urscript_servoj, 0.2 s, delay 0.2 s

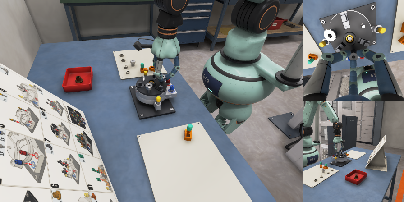R joints -10 13 127 -2 34 146, 360 69 108, 0 0 -100, -69 -72 0, 18, tips 0 -17 146, 15 9 146, -16 8 146. Torso joints 298. Base. Camera 565 538 453, -25 -69 -68, -95 30 4
servoj([-0.1828, 0.2337, 2.2124, -0.0318, 0.5894, 2.5414])
rq_move(222)
set_thumb([0.000, -0.017, 0.146])
set_index([0.015, 0.009, 0.146])
set_middle([-0.016, 0.008, 0.146])
set_torso([0.298])
set_base([0.000, 0.000, 0.0000])

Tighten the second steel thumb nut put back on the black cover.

servoj([-0.1830, 0.2321, 2.2109, -0.0323, 0.5928, 2.3931])
rq_move(207)
set_thumb([0.000, -0.021, 0.146])
set_index([0.019, 0.011, 0.146])
set_middle([-0.020, 0.010, 0.146])
